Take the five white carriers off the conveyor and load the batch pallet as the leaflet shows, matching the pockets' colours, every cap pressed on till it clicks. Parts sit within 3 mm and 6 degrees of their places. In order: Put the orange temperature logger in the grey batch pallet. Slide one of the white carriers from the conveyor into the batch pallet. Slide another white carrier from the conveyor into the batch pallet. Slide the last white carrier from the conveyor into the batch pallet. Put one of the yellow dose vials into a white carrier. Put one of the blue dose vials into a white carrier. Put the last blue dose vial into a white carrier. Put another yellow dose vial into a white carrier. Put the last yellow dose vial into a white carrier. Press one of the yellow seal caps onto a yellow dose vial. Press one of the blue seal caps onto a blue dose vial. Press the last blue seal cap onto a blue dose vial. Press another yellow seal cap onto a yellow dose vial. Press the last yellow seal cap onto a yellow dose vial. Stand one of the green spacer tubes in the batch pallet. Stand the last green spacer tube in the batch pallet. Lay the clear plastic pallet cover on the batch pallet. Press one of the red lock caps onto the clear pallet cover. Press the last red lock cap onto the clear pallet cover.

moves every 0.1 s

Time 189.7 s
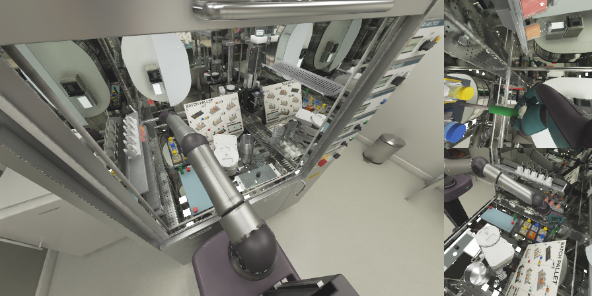C545 R411651458513568572404492525006t515531624i516560625m507545563r490542556l478542551e476594342

hold
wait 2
R501500500499500499500
R500500501498500498500
R500502501
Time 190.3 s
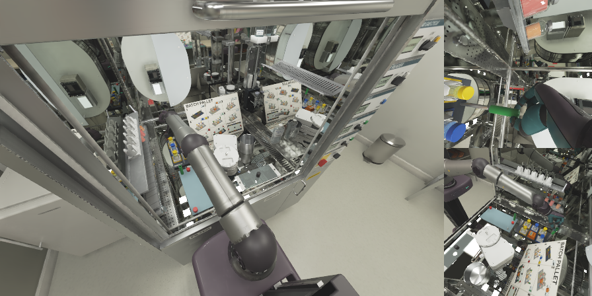C545 R411651458514569571403493525006t515531624i516560625m507545563r490542556l478542551e476595342

R500503500
R501504499
R501505499
R502507499
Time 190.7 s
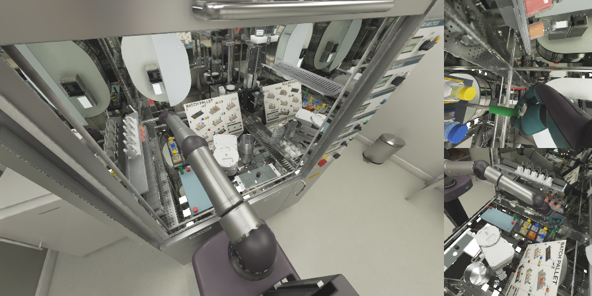C545 R411653459514569571403494525006t515531624i516560625m507545563r490542556l478542551e475597342

R502507499
hold
hold
hold
hold
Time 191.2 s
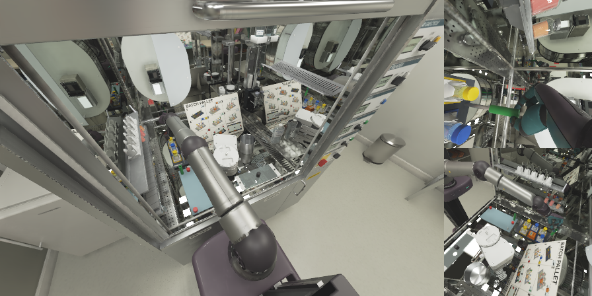C545 R411654459514569571403494525006t515531624i516560625m507545563r490542556l478542551e475598343

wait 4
R502509499
R502521499
R502534499
R502542499
